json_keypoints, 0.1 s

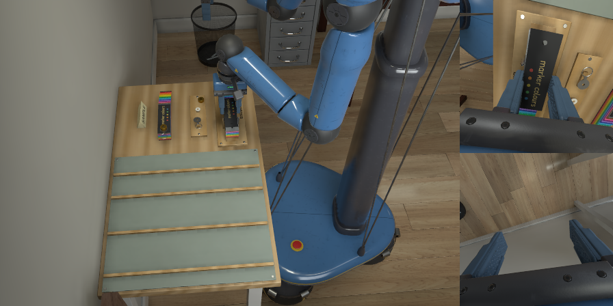R 448 -455 94, 0 0 -100, 0 100 0, 94. L 338 22 68, 1 0 -100, 99 14 1, 38. Base. Camera 260 1079 1121, 5 -64 -77, -100 -6 -1
{"right": {"points": [447.7, -454.8, 213.8, 447.7, -511.8, 93.8, 447.7, -397.8, 93.8]}, "left": {"points": [337.3, 21.1, 187.9, 366.5, 25.5, 68.1, 309.3, 17.5, 67.8]}, "base": [0.0, 0.0, 0.000]}

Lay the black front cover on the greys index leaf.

{"right": {"points": [447.9, -454.6, 213.8, 447.8, -511.6, 93.8, 447.8, -397.6, 93.8]}, "left": {"points": [335.4, 17.5, 186.4, 362.3, 21.3, 66.4, 309.1, 13.8, 66.3]}, "base": [0.0, 0.2, 0.000]}
